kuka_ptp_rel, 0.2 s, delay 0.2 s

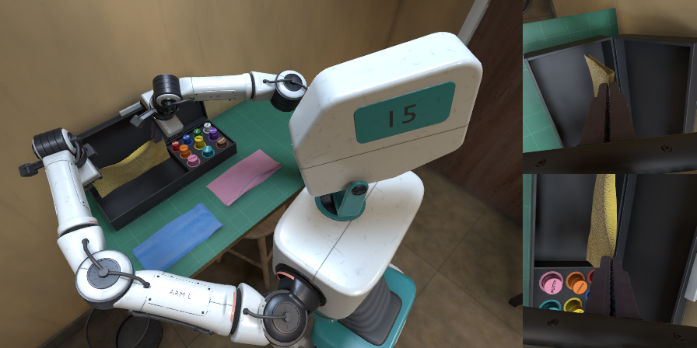R joints 113 -5 -98 47 -88 79 -29, 656 35 962, 48 3 -88, 87 -16 47, 2. L joints 111 32 -98 56 -77 74 -78, 691 232 962, 44 -21 -88, 87 -17 47, 2. Torso joints 199. Base. Camera -23 369 1646, 38 -48 -79, -79 -61 -2

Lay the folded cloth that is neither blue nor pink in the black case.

R: PTP_REL {A1 -1.54, A2 -0.54, A3 -1.10, A4 -1.32, A5 -1.46, A6 -2.18, A7 -0.41}
R: GRIP(2.1)
L: PTP_REL {A1 -1.85, A2 -0.87, A3 0.17, A4 -1.53, A5 -0.53, A6 -2.67, A7 -0.85}
L: GRIP(3.1)
